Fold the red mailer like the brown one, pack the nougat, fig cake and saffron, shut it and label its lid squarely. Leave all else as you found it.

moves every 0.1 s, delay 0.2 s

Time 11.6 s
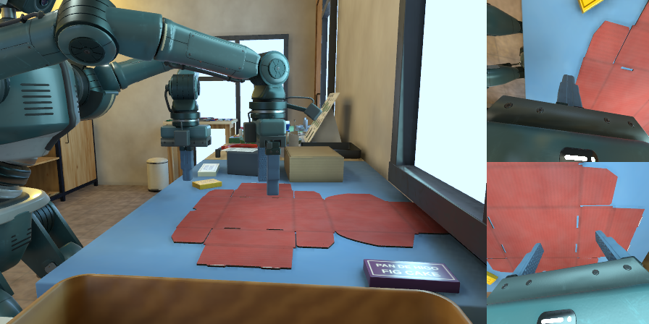C510 R510543426500600500504500400100e442475399 L465548472500600500599500488000e458465541

hold
hold
R501517497 L504517495
R501533495 L508532491499499500500
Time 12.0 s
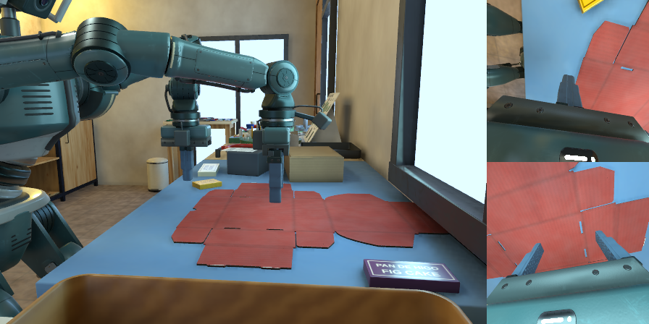C510 R514546427500600500487500401100e443481405 L465548472500600500599500487000e458465541

R501537495 L508533493
R500528498 L504523497
R499521500e501516498 L502514500
R500517500e500516499 L503508500e501502499
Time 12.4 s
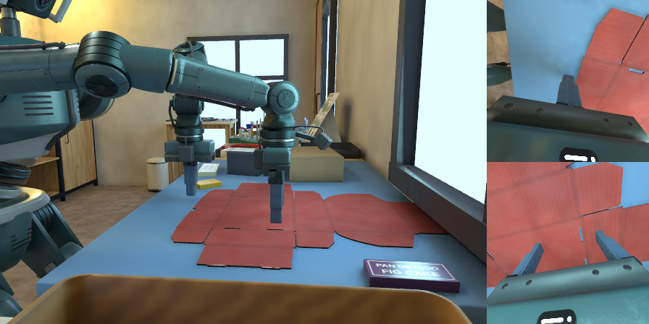C510 R514558425499600500487500401100e444489405 L468559470500600500599500488000e461472537

R500513500 L509506499e502504496
L514506498
R500513500 L515504498
L512502499
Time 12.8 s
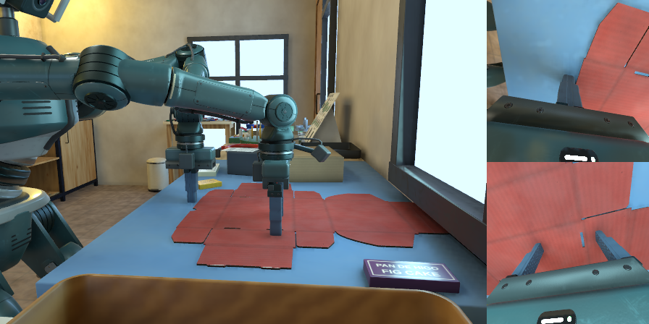C510 R514561426501600500488500401100e444491405 L468561470500600500599500488000e461473536

L508499499
L508495499
L508489498
L509484498
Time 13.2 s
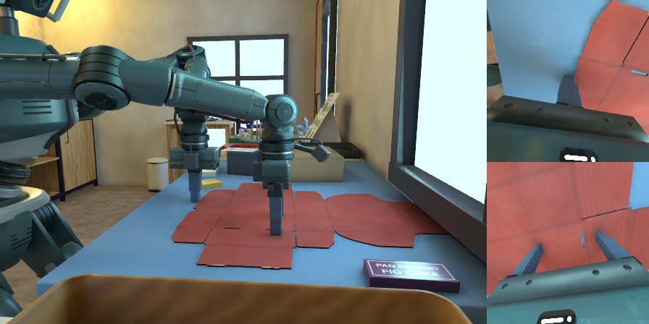C510 R514561426501600500487500401100e444491405 L470561470499600500599501488000e462474536

L512482498
L515481497
L520480497
L525482496
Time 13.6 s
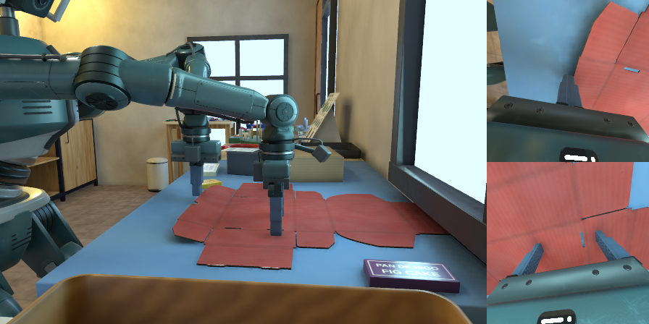C510 R514561426501600500487500401100e444491405 L472555470498600500599502488000e461471537

L529486496
L532491496
L533499495
L532505496
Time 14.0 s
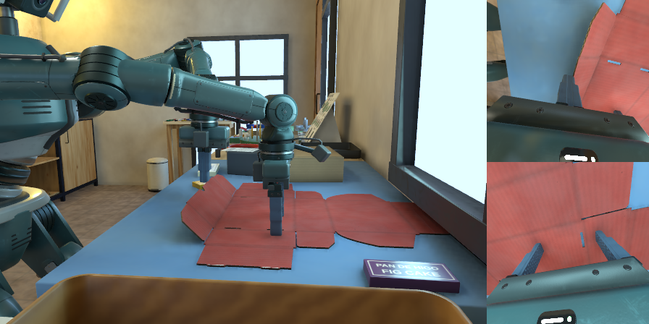C510 R514561426501600500487500401100e444492405 L478546469498600500599502488000e460469536

L528505497
L526506497
L524509497500500500500e503505489
L522512497
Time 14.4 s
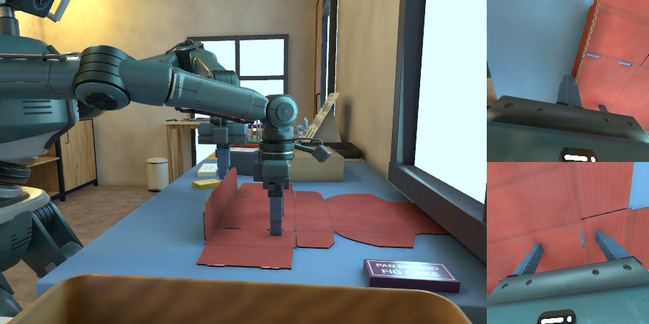C510 R514561426501600500487500401100e444491405 L489546467500600500599500488000e462471533

L518514498
L514514498
L509511499
L503506500500500499500
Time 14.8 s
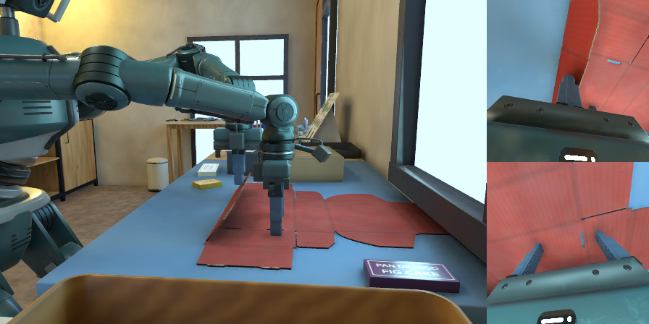C510 R514561426501600500487500401100e444491405 L498550466500600500599500488000e463475528

L492495502500500496500
L480484505499500492530
L470473514498500487500
L470469525498500485500
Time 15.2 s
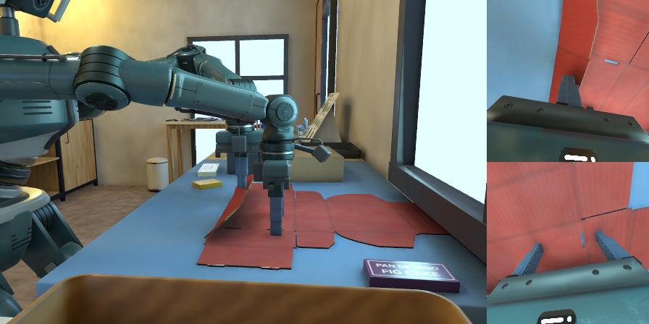C510 R514561426500600500487500401100e444491405 L497550466503600500599497488000e463473530

L477477537498500484500
L486490545498500484500
L495501544499500487500e476498545
L500507535499500491500e482509535
